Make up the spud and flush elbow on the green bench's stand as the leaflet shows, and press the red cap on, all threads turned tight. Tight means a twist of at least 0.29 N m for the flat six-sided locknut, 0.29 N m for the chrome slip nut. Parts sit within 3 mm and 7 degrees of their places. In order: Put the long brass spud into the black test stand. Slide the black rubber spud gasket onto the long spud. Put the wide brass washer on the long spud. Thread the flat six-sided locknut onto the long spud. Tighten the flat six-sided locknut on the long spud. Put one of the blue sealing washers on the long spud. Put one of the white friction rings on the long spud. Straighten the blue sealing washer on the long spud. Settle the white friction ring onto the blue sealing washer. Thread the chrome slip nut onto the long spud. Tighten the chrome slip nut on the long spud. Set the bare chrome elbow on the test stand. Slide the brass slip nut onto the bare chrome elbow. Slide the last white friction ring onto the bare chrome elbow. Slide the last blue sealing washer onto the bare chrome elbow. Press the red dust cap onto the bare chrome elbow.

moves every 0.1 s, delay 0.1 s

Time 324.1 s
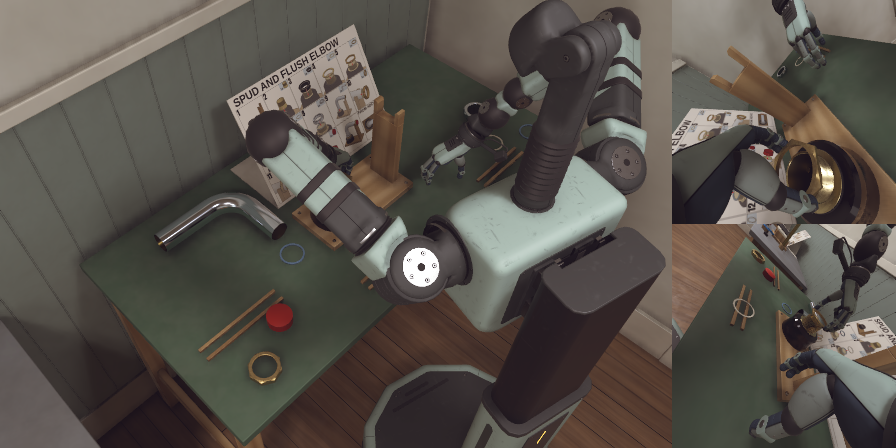C552 R563782512500600500402500482067t513499604i520579606m505579605r492534555e633682512 L497776499492600503450498413068t513500605i520421605m505420605r492465547e475674432

L500507498
L498505500499500498500
L496503501498500495500i499506501m501506500r500499500
L497504500497500494500
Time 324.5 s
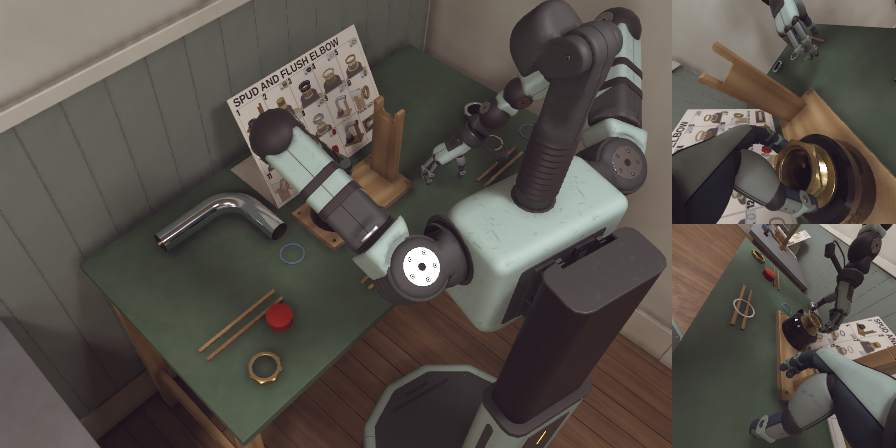C552 R563782512500600500402500482067t513499604i520579606m505579605r492534555e633682512 L497778499491600503450498413068t513500605i520421605m505420605r492464547e475675433

L499505499497500494500
L500503499
L501501499499500499500
hold
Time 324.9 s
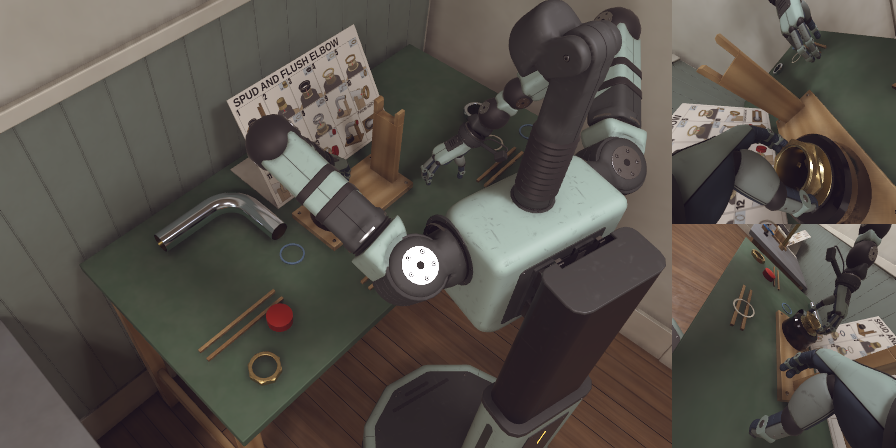C552 R563782512500600500402500482067t513499604i520579606m505579605r492534555e633682512 L497780499498600499450498414068t513500605i520420606m506419605r492464547e474678433

hold
hold
hold
L500494499
L500490499
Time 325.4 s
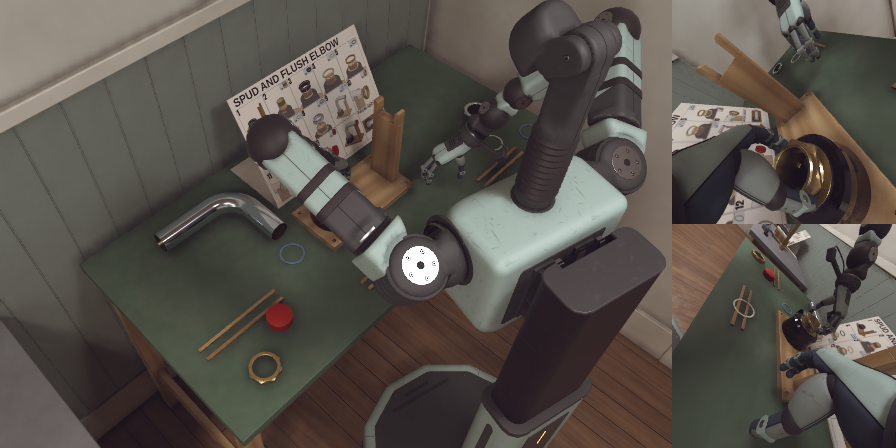C552 R563782512500600500402500482067t513499604i520579606m505579605r492534555e633682512 L497780499498600499450498414068t513500605i520420606m506419605r492464547e474678433

L500488498
L501488498
L500488499
L500489499
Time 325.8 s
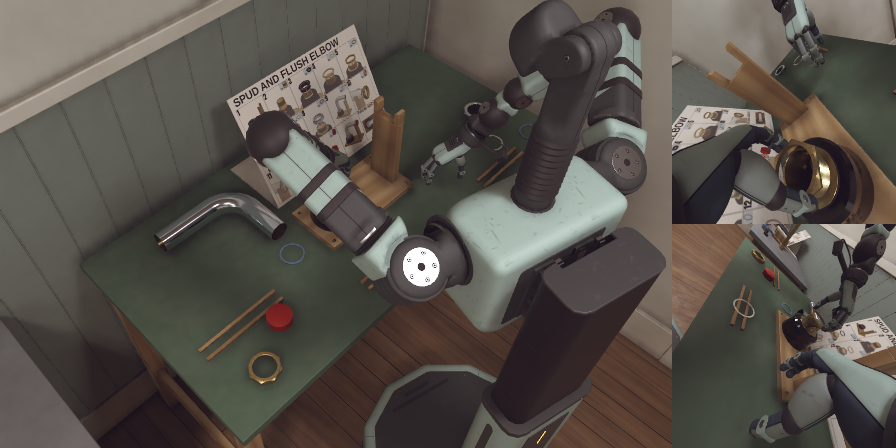C552 R563782512500600500402500482067t513499604i520579606m505579605r492534555e633682512 L497774499498600499450498414068t513500605i520420606m506419605r492464547e474674431

hold
L500497499
hold
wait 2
L502506497503500504500
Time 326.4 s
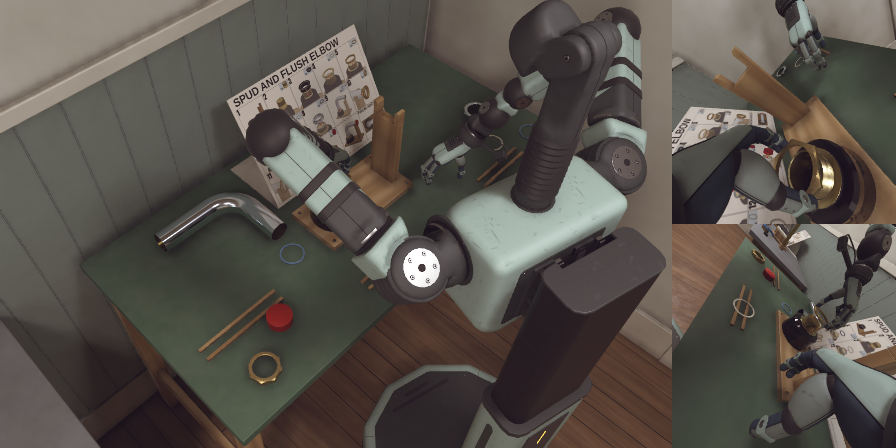C552 R563782512500600500402500482067t513499604i520579606m505579605r492534555e633682512 L497773499498600499450498414068t513500605i520420606m506419605r492464547e474673431

L503511496505499508500t501487500m499506500
L502511497504500506500
L500508499
L498505500499500497500
